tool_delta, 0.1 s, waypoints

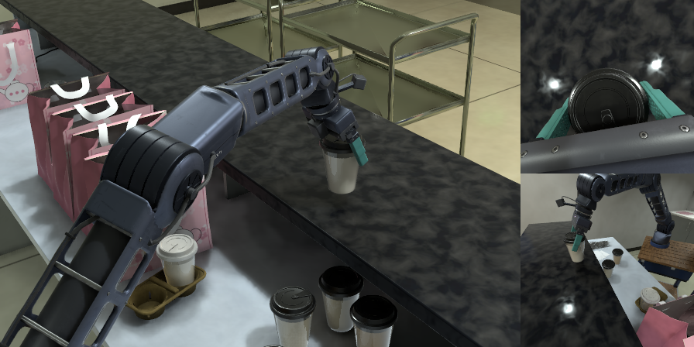R 144 711 1394, 35 91 24, 56 0 -83, 95. Camera 1884, -2 48 88, 100 5 0

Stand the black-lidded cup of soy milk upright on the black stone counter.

R494500512500500500496
